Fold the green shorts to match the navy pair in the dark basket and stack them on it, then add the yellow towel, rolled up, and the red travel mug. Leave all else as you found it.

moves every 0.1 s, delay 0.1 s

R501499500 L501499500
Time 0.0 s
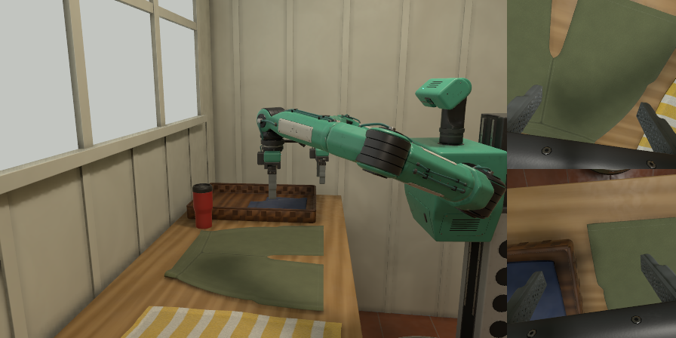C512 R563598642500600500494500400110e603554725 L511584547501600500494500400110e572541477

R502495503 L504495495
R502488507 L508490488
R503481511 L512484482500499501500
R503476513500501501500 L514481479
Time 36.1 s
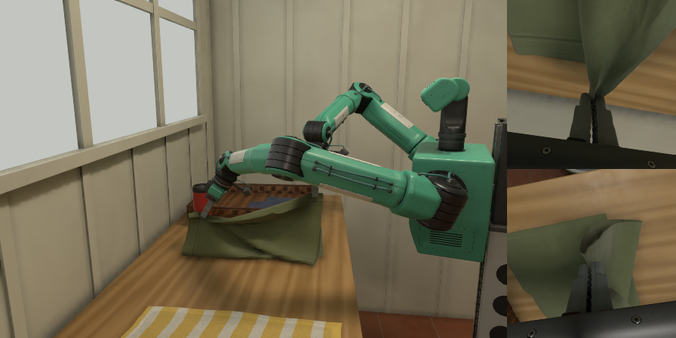C512 R550600586500600500484500401002e604519659 L453618592451587508484500401004e521549506

R505522524e503511518 L503511515
R504521524e503512517 L503511513
R504521523e503512517 L503512513
R504521523e503512516 L503512513
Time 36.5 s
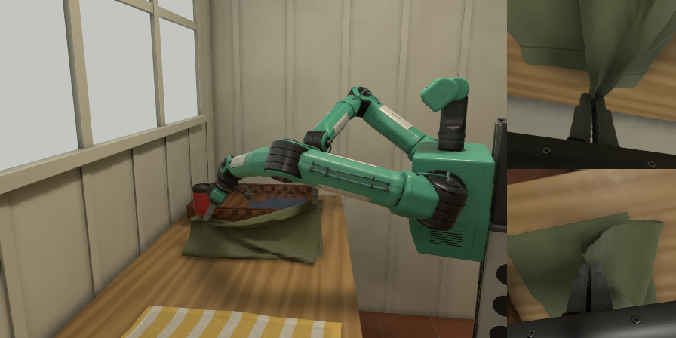C512 R552609597500600500484500401002e606524667 L454623598451587507484500401004e520552512

R504521522e503512515 L503511514
R504521522e503513515 L503511513
R504521521e503513514 L503510512
R504520521e504512514 L502510512
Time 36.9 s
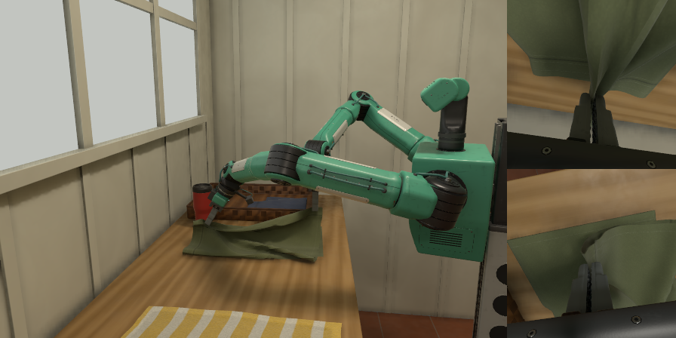C512 R553619606500600500484500401002e608528673 L455628603451587507484500401004e520556518

R504519520e503512513 L502511512
R503519519e503512513 L503510512
R503519520e503513512 L503509511
R504517517e503512511 L503509510
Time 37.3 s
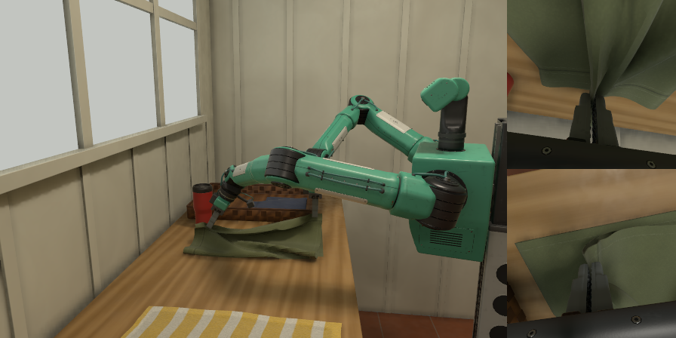C512 R554628615500600500484500401002e610533678 L456633609451587507484500401004e521559523

R503510511e501508506 L502505505
L501501502
hold
hold
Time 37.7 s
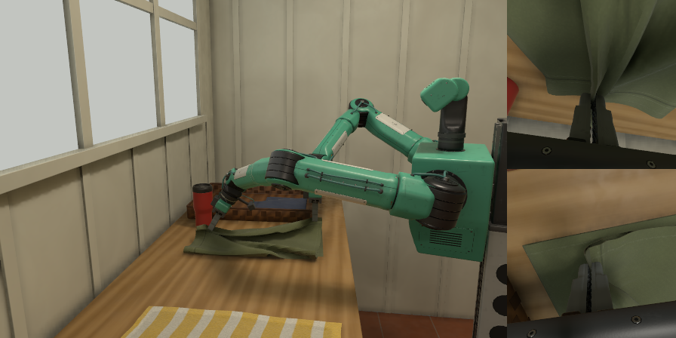C512 R555632619500600500484500401002e611534680 L456636611451587507484500401004e521560525

hold
hold
R501501502498499500500 L501500501498500501500
R502503505496499500500 L501501502495500501500
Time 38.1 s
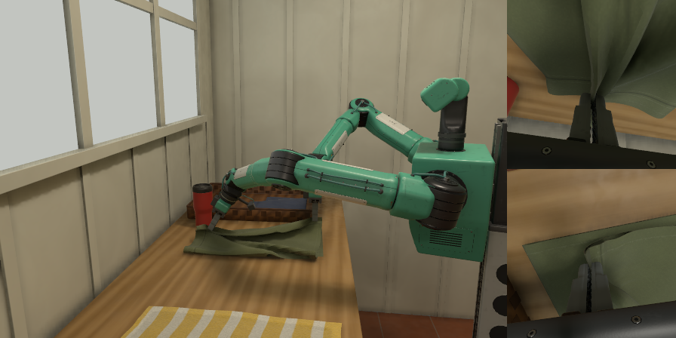C512 R555632619500600499484499401002e611534681 L456636611450587507484499401004e521561526

R502505508495500501500 L501502504493500501500
R503506508494500501500 L501502504492500501500
R503507508494500501500 L501503504492500502500
R502506509493500501500 L501503504491500502500
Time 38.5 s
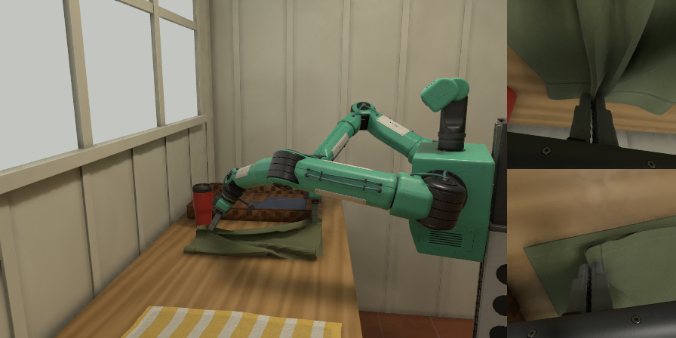C512 R556634622498600491485491402002e616539687 L456637613449586497484488402004e523562533

R502506510493500501500 L502503504490500502500
R503507510493500501500 L502502505490500502500
R503507510493500501500 L501503505491501502500
R503507509493500501500 L501503505491501502500
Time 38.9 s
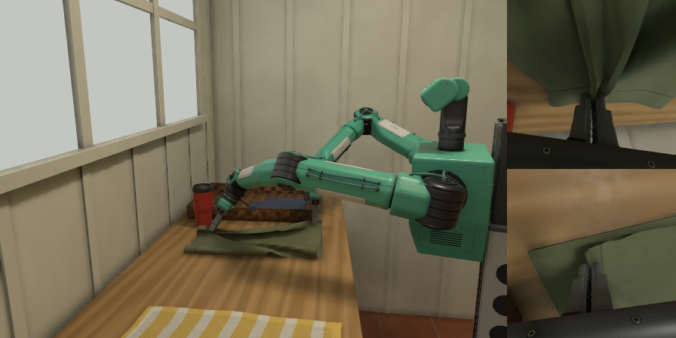C512 R557638627497598480485480403002e622546694 L457639615447583486485474405004e527566543

R502506509493500501500 L500503504491500502500
R502506508494500500500 L501502504492500502500
R502505507495500500500 L501502503493500501500
R502503504496500501500e507508506 L501501502494500501500
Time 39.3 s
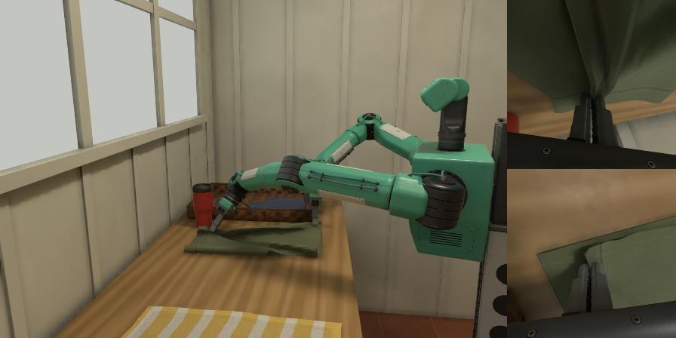C512 R557641630496596472485471405002e627552699 L457641618445580476485462409004e531570552

R501501502e503504503
R501500500499500500500e500502500 L500499499e501508504
Le501508501
R501499499
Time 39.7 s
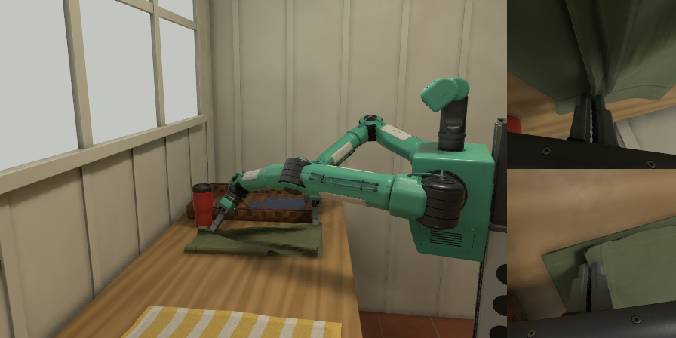C512 R558641631495595469485469406002e629553700 L457641618445579474485460410004e532573553

hold
hold
R501499499500500500518 L501499498500500500516
hold
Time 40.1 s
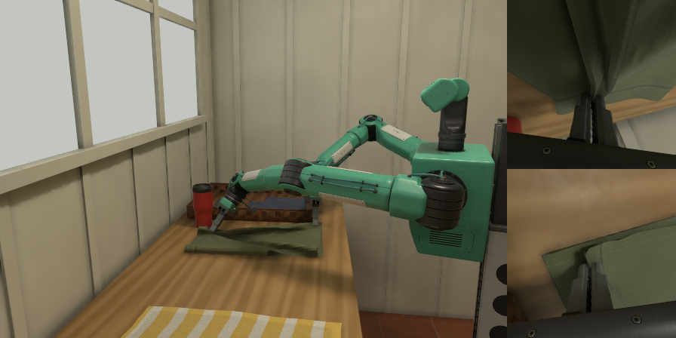C512 R558641631495595469485469406002e629553700 L457641618445579473485460410004e532573553

hold
hold
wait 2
R500499499501500500500 L501499499
R501499501502500500500 L501499501501500500500
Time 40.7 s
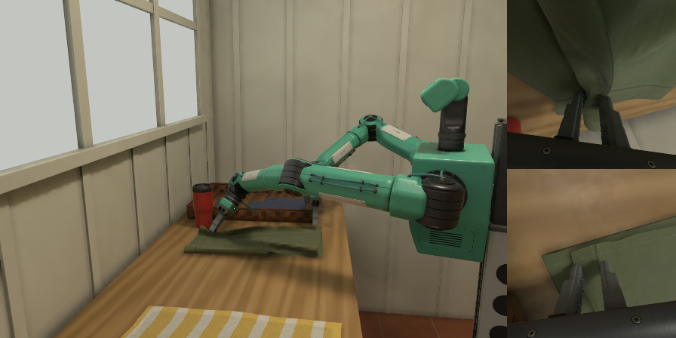C512 R558641631495595469485469406020e629553700 L457641618445579473485459410020e532573554

R501499504503500499500 L502499504502500500500
R502500506504500499500 L502499506502500500500
R502500507505500499500 L503499507502500500500
R502500508506500499500 L503500507503500500500
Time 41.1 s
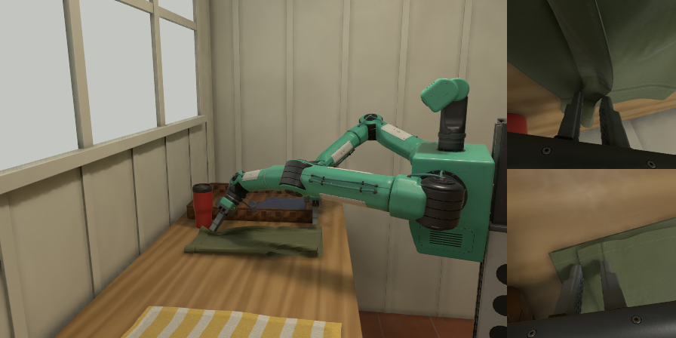C512 R558642634497597474485474405020e628551699 L457641621445580475485462409020e533574555

R502499509507500500500 L502500508503500500500
R502499509507500500500 L502500508503500500500
R502500509506500499500 L503499509503500500500
R502500508506500499500 L502499508503500500500
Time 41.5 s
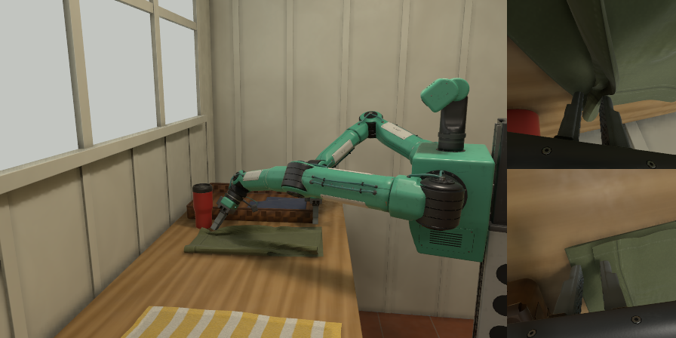C512 R559642638498599483485483403020e628548698 L458641625446581479485466407020e535576558

R501499508506500499500 L502499507503500499500
R502499507505500499500 L502499506
R502500506504500499500e498502500 L502499504502501500500
R501500503503500500500e498504501 L502500502
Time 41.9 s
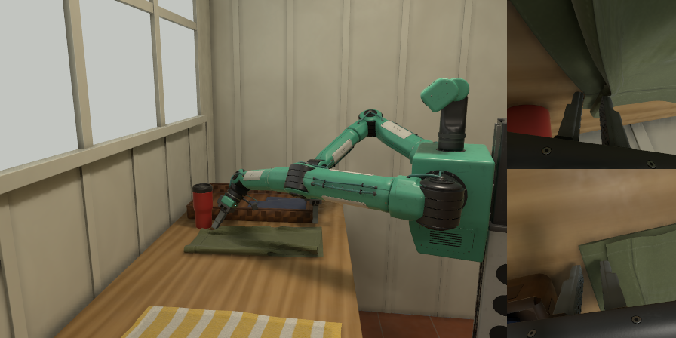C512 R559642641499599490484490402020e627547697 L458641628446582481485468406020e537577560

Re497504500
hold
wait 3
L502498497
L502498496
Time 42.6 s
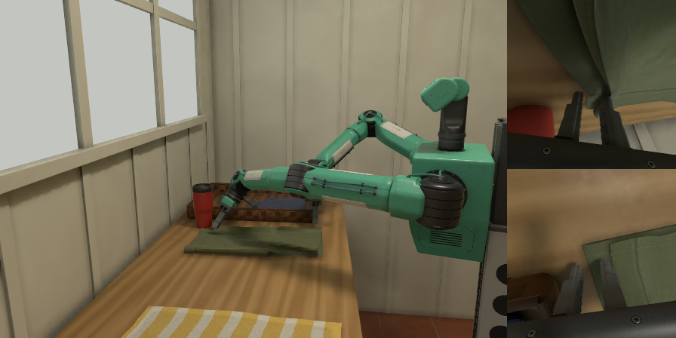C512 R559642642499600492484492402020e627548698 L458642629446582482484469406020e536577560

hold
hold
R501499499
hold
R501495499 L503499503502499500500
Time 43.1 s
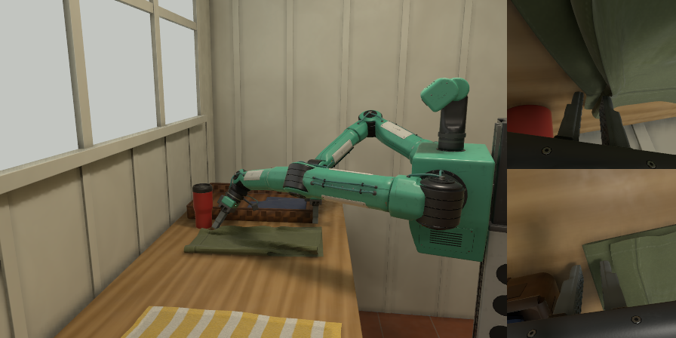C512 R560642642499600492484492402020e627548698 L459641628446582482484469406020e536576559

R501487499501500500500 L504498511505499499500
R501482498502500500500 L506497514507500499500
R501480498503501500500 L507495510507500499500
R501480498e500488495 L506493505505500499500
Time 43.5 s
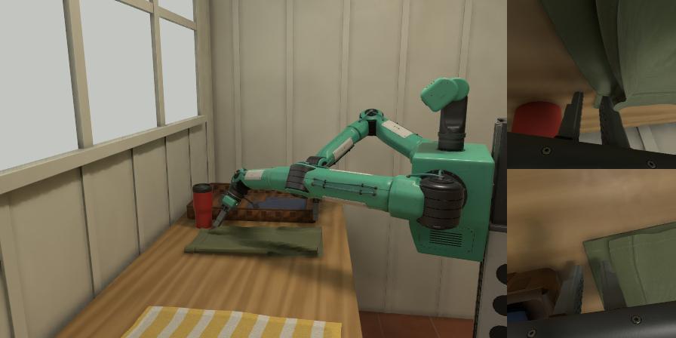C512 R560637642499600493484493401020e628544697 L460641633447584487485476404020e537576560

R500480499502500500500 L505491501
R501481499503500499500 L506487500501500500500
R501481499 L506483499
R500480499502500500500 L507480499
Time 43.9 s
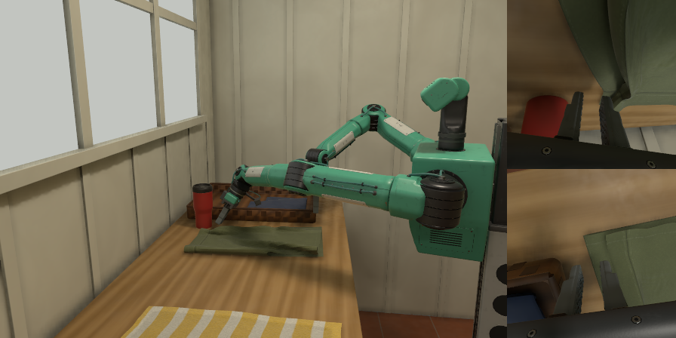C512 R560629642500600497484497401020e630539695 L462637634448585490485479403020e535573558

R500480499502500500500 L507477498e501485498
R501484498502502500500 L507476495501501499500
R501489498501506500500 L508479491503504497500
R500493498501508500500 L509481487504506495500
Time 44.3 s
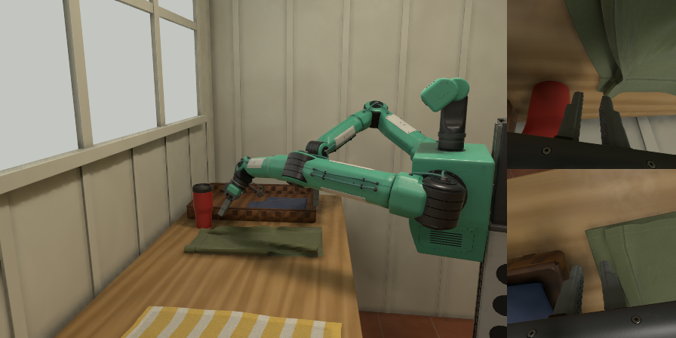C512 R560622642500600499483499402020e631537695 L464629634448585491484480403020e534566556

R499495499500510500500e498495496 L509480485505507494500
R500495499500510500500 L510479485505508493500
R500494499500510500500 L511479485505508493500
R499494499500511500500 L512482486506508493500
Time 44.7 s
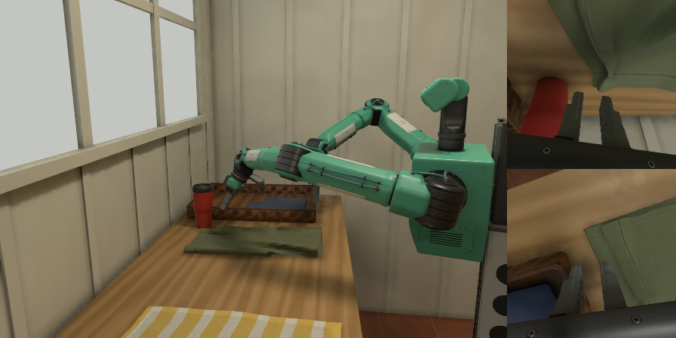C512 R559620642500600500468500405020e631534693 L468620628456590503471489405020e526557538

R498494499500512500500 L511486485506508493500
R498494499500512500500 L511491484504509494500e492496472
R498494499500512500500 L512495483501511495500e494496475
R498494499500512500500 L513498484499512496500
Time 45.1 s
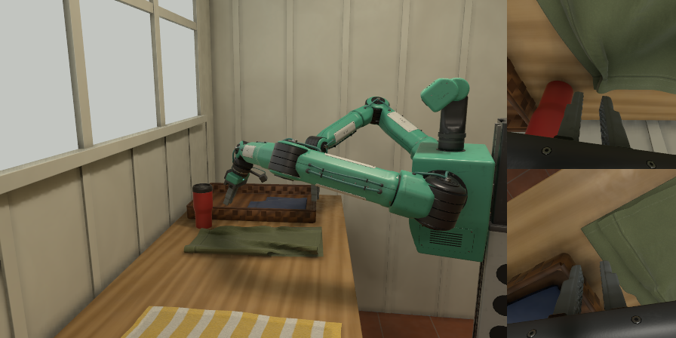C512 R558618642500600500452500412020e631532692 L473615622465593514459498409020e523554525

R497494499500512500500 L512499484498513497500
R497495499500512500500 L512500484497513498500
R497496499500513500500 L513499483496513498500
R497496499500513500500 L514499483496513498500
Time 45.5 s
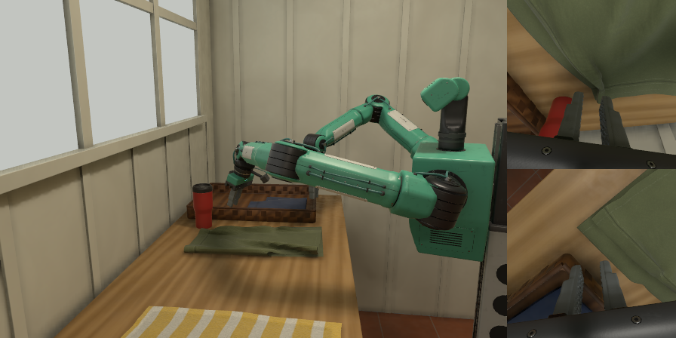C512 R557616642500600500437500422020e630531691 L477615615472594517442497419020e521553516

R496496499500513500500e495495493 L513499483496513498500
R495497499500513500500 L513499483496514498500
R495498499500513500500 L513499483496514497500e499500486
R495498499500513500500 L514499483496514497500e499499487
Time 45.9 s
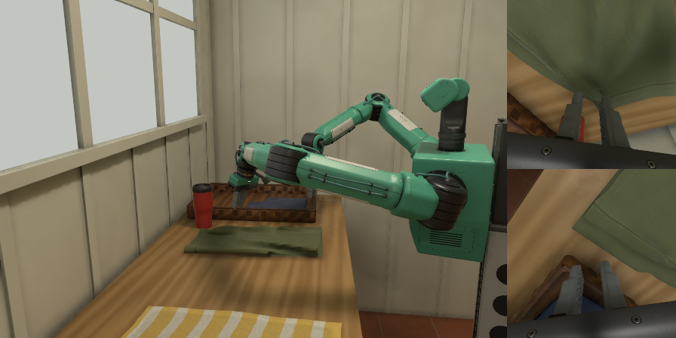C512 R555615642500600500424500434020e629529689 L482615609477596516429495430020e520553510

R493499498500513500500 L514499483496514498500e499500487
R491499497500513500500 L514499483496514498500e499502487
R489500496500513500500 L514500483496514498500e500500488
R486499495500514500500 L514500483496513498500e500501489
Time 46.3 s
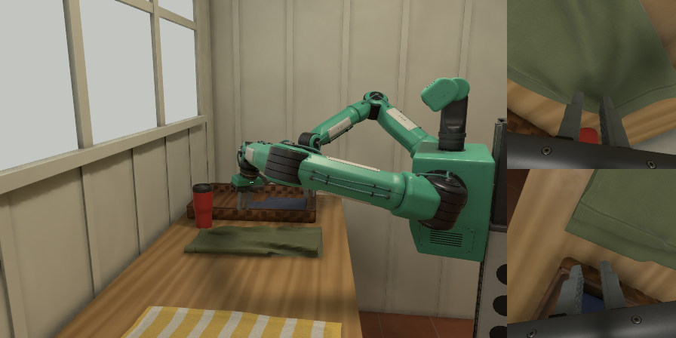C512 R551615641500600500412500452020e626527686 L488614601484598515414494449020e520552502

R484499494500513500500 L513499483496513498500
R482499493500513501500 L513498484496513497500
R480499493500513501500 L513499484496513497500
R479499493500512500500 L513500485496513498500
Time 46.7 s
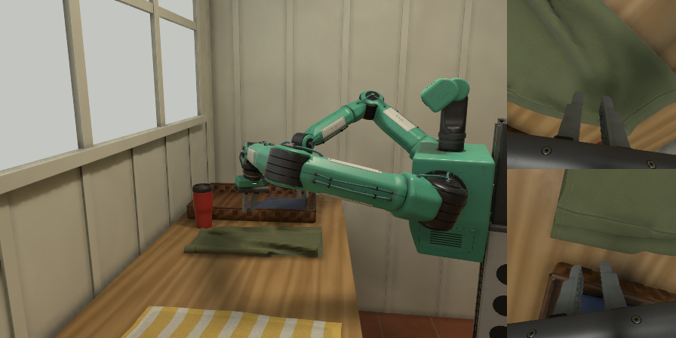C512 R544615639500600500404500471020e619527681 L493614594490599511406494467020e520553496

R477499492500512500500 L513500485496513498500
R477499491500512500500 L513499485496512498500
R476499491500512500500e478502482 L513499486497512498500
R476499491500511501500e479502481 L513499486497512498500
